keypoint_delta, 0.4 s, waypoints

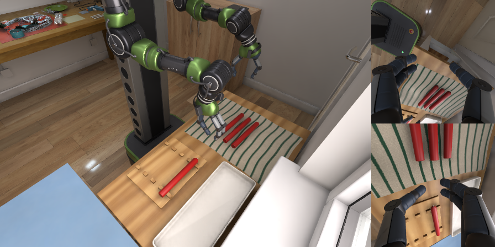R 108 555 484, 28 93 -25, 67 -37 -64, 28, tips 0 -23 145, 12 22 147, -12 22 146. L 280 514 818, 0 100 0, 96 0 -29, 66, tips 0 42 145, 12 -40 146, -12 -40 146. Base. Camera 626, 1 72 69, 100 -2 0

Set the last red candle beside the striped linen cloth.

R383497362497502503505498499t500500500i500499500m500500500 L500500500504500499495500502t500500500i500499500m500499500 B500500500
